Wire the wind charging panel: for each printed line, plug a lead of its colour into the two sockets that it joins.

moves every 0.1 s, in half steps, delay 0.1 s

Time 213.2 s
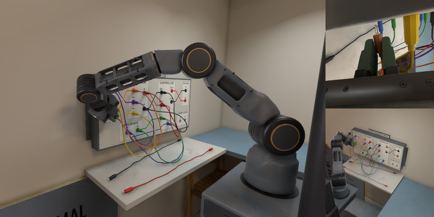C508 R450537426516561578547426548012e523485384

R486500516
R484498518
R482500518
R482500518
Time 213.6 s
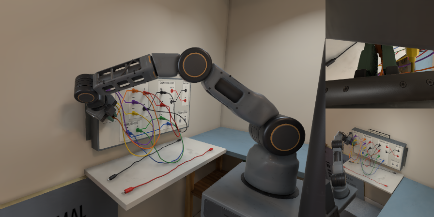C508 R447537428517561577546426548012e521488385

R486500516
hold
hold
R491500513
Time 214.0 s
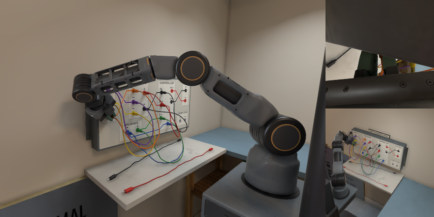C508 R446537429518561577546426548012e520490385

hold
R491500511
hold
R497500506
R502500500
R504500500
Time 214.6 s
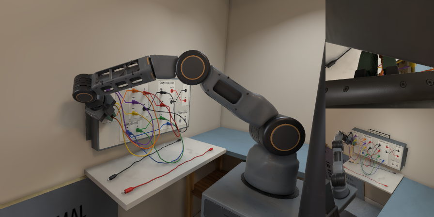C508 R446537429517561577546426548012e520489385

hold
hold
R502500502502500500515
R500500504
hold
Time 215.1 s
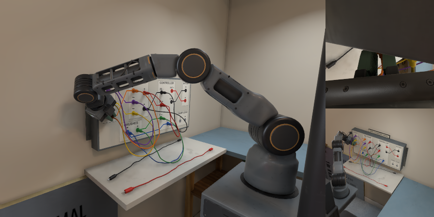C508 R446538429516561578547426548012e521488385

hold
hold
hold
hold
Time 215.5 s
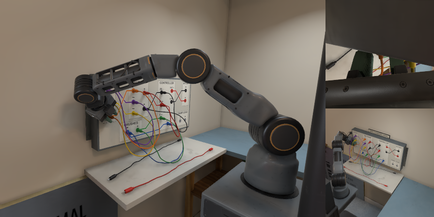C508 R446538430516560578547426548027e521488385

hold
R499484476
R505470451
R529474433
R557488428
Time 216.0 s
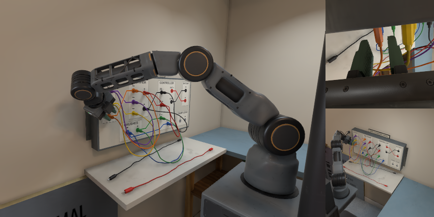C508 R447534423516560578546425548027e522487383

R572496424
R578500421498500500500
R580502421496496500500
R578504425494492503500
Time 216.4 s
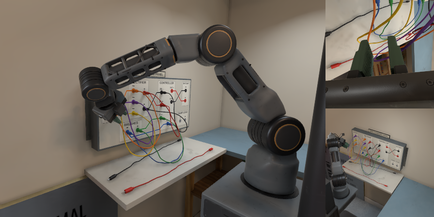C508 R463533407515560578546426548027e533475376

R562508439488482503500
R539512456484472504497
R523512471482468504500
R512512481480468502500
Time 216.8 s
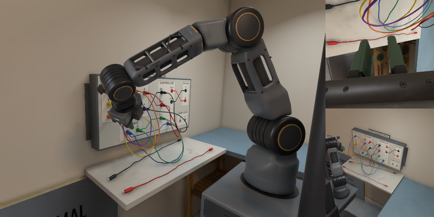C508 R474535395501567574539431561027e547465373

R508514485480466502497
R506516485482466502500
R507516487484466500500
R507516487484464500500
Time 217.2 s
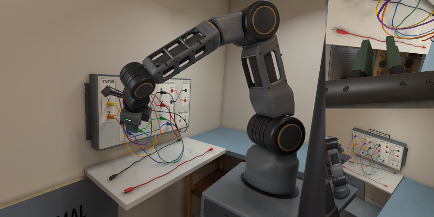C508 R476538391483576563523441578023e557461375

R507518487482464500500
R507518487482466500500
R505520487484466498500
R505522489486464498497
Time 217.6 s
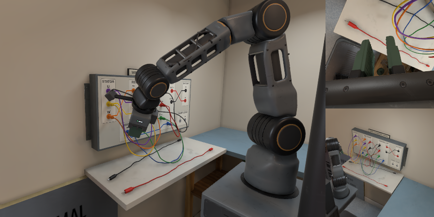C508 R478542389469583546501452588023e565458377

R507522489486464498500
R507522489484466498500
R505522489483466496500
R505524489485464496500
